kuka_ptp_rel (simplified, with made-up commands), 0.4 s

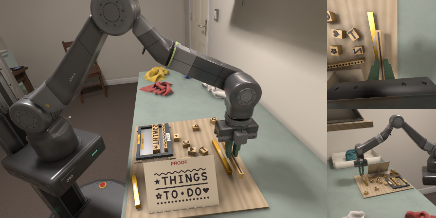R joints -20 58 58 0 64 -97, 686 158 76, 0 0 -100, 89 46 0, 11. Torso joints 432. Base. Camera 681 -294 519, -38 76 -53, 92 39 -9

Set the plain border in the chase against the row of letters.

PTP_REL {A1 -3.74, A2 -8.76, A3 17.17, A4 0.03, A5 -8.38, A6 3.73}
GRIP(9.3)
